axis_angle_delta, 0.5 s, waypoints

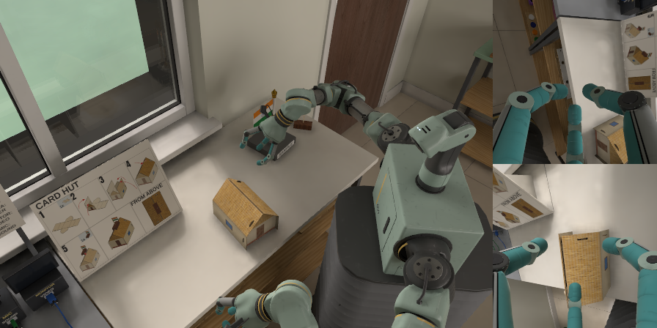R 473 -312 243, 56 14 -82, -83 -2 -56, 75, tips 0 -45 147, 39 22 147, -39 23 147. L 488 268 242, 62 -17 -77, 74 -20 64, 22, tips 0 19 147, 16 -9 146, -17 -10 147. Base. Camera 393 704 1239, 7 -69 -72, -99 -10 0

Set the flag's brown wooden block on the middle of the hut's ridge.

right position: -7.8 -12.9 -1.9; rotation: 0.32 0.45 -0.83 36.6; index: 0.0 0.0 0.0; middle: 0.0 0.0 0.0
left position: -0.1 -0.1 0.0; rotation: 0.94 -0.23 0.23 0.1; gripper: 2.3; thumb: 0.0 0.0 -0.1; index: 0.0 0.0 0.0; middle: 0.0 0.0 0.0
base: 0.0 0.0 0.0
